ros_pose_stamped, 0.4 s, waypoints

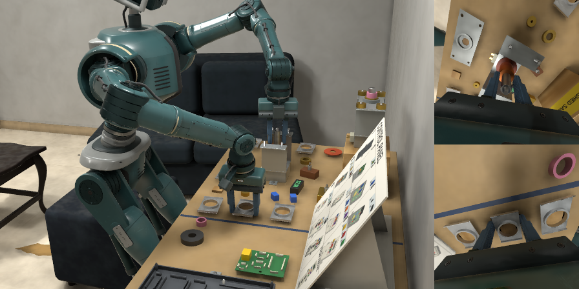R 423 -267 18, 1 17 -99, -100 1 -1, 53. L 464 -18 124, -1 0 -100, 97 24 -1, 29. Base. Camera 686 -1379 649, -27 89 -37, 96 28 -3
right_pose: {position: {x: 0.4227, y: -0.2668, z: 0.0178}, orientation: {x: -0.701, y: 0.708, z: 0.059, w: 0.063}}
right_gripper: {position: 0.0528}
left_pose: {position: {x: 0.4641, y: -0.0184, z: 0.1237}, orientation: {x: -0.616, y: -0.788, z: 0.001, w: 0.003}}
left_gripper: {position: 0.0294}
base: {forward: 0.0000, left: 0.0000, turn_left: 0.000}

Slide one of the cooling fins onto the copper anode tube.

right_pose: {position: {x: 0.4226, y: -0.2668, z: 0.0179}, orientation: {x: -0.701, y: 0.708, z: 0.058, w: 0.064}}
right_gripper: {position: 0.0430}
left_pose: {position: {x: 0.4640, y: -0.0188, z: 0.1686}, orientation: {x: -0.616, y: -0.788, z: 0.002, w: 0.003}}
base: {forward: -0.0001, left: 0.0000, turn_left: 0.000}
